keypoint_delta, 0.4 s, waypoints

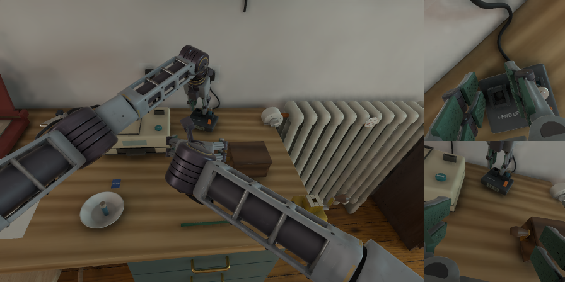R -4 451 470, 4 56 83, 100 0 -4, 112. L -7 536 789, 11 94 33, 95 0 -32, 40. Camera 603, 5 67 74, 100 -8 0

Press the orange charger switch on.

L495444489539499488463499513
